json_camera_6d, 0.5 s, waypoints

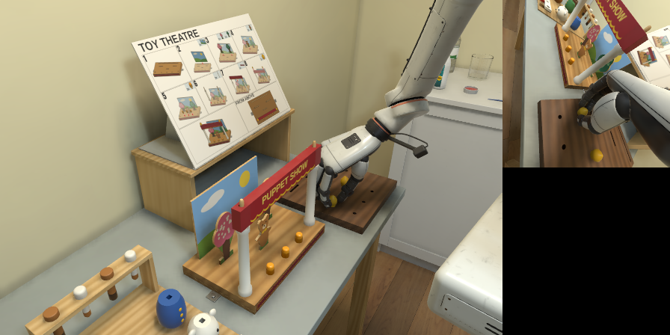R 213 77 1018, -8 77 63, -96 10 -24, 18, tips 22 46 177, 34 86 178, 9 85 178, -14 57 94, -30 55 85. Base. Camera 610, -2 -86 -50
{"arm": {"position": [0.213, 0.077, 1.018], "rotation": [0.250, 0.625, -0.739, -0.965, 0.096, -0.244], "gripper": 0.018, "thumb": [0.022, 0.046, 0.177], "index": [0.034, 0.086, 0.178], "middle": [0.009, 0.085, 0.178], "ring": [-0.014, 0.057, 0.094], "little": [-0.030, 0.055, 0.085]}, "base": [0.000, 0.000, 0.000]}

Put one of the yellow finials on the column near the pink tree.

{"arm": {"position": [0.213, 0.077, 1.018], "rotation": [0.249, 0.625, -0.740, -0.965, 0.096, -0.244], "gripper": 0.001, "thumb": [0.023, 0.055, 0.174], "index": [0.033, 0.083, 0.178], "middle": [0.009, 0.080, 0.177], "ring": [-0.014, 0.057, 0.090], "little": [-0.030, 0.055, 0.081]}, "base": [0.000, 0.000, 0.000]}
